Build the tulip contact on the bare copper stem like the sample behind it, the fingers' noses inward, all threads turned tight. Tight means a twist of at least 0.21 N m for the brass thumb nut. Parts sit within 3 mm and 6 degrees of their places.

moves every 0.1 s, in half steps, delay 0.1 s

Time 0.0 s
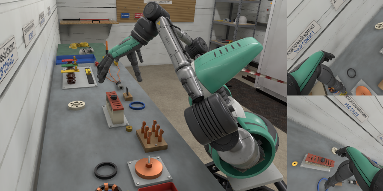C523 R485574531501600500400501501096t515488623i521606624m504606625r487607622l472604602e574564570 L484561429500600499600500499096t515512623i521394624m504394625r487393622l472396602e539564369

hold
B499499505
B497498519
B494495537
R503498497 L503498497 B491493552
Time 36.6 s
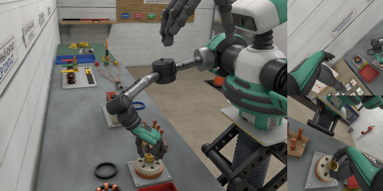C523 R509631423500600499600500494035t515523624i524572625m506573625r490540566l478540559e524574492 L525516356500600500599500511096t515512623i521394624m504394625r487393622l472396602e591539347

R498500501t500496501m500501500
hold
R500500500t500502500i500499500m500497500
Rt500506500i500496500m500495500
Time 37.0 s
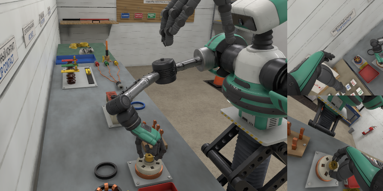C523 R508631423500600500600500494037t515521624i524572625m506573625r490540567l479539560e524574491 L525516356500600500599500511096t515512623i521394624m504394625r487393622l472396602e591539347

R500502500m500495500
Rt500505500i500496500m500495500
R500502500501504502500t500504500i500496500m500496500
R500502500500528500500t500499500i500496500m500499500e488500530
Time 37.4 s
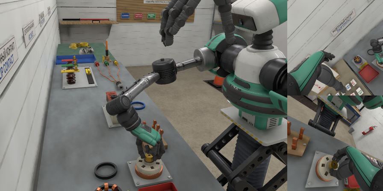C523 R508631423500600500600500494027t515526625i524568625m506567626r490540567l479539560e524574491 L525516356500600500599500511096t515512623i521394624m504394625r487393622l472396602e591539347

R500502500500558500500t501509497m500495498r500500499l500500499
R498500501500582500500t502521494i499493498m499491496r500500497l500500497
R498498501500598500500t503527491i498490497m499488495e485510608
R500498503499606498500t503525492r500500497l501500497e489498610
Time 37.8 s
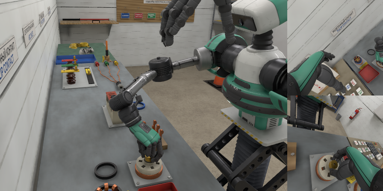C523 R508632423499600501586501449024t515528624i524567625m506566625r490540565l479539558e521575503 L525516356500600500599500511096t515512623i521394624m504394625r487393622l472396602e591539347

R501498502497606500500i498488496m500487495r500500497
R500496500497598500500t503522493r500500497l501500498
R500496500497590500500t503521493i499489497m500489496r500500497l500500498e500470557
R502496499497584500500t503520493i499490497r500500497l500500498
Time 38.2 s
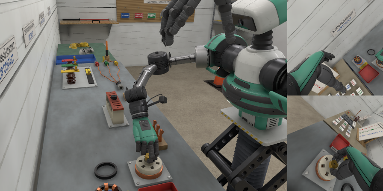C523 R508632423500600501528501404023t515528624i524567625m506566625r490540561l479540555e520574523 L525516356500600500599500511096t515512623i521394624m504394625r487393622l472396602e591539347

R502496499497582500500t503519494i499491498m499490497l500500498e500478526
R502498499499580498500t502518495i498492498m500491497r500501497l500501498
R502498499502582499500l500501498
R500498497500588500500t502517495i499493498m500492497
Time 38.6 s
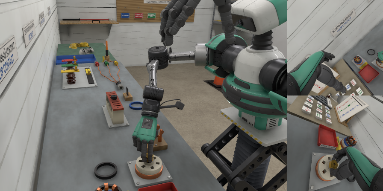C523 R509632423501600501468501405023t515528624i524567625m506565625r491540558l479540552e520569530 L525516356500600500599500511096t515512623i521394624m504394625r487393622l472396602e591539347

R500498497500596500500t502516496r499501499l500501499
R500498497500602500500t503516496i499494498m499493497
R500498497500606500500r499502499
R500498497500606500500t503516496e503520412
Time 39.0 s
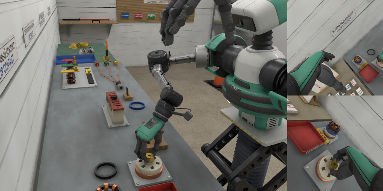C523 R509632423501600500414501449024t514527624i524566625m506565625r490541557l478541551e520572523 L525516356500600500599500511096t515512623i521394624m504394625r487393622l472396602e591539347

R500498497501608502500t504517495
R500498497503608500500
R502500499502602499500t504519494i499494498m500492497e521514408
R502500499502588499500t504520494i499493498e516486422
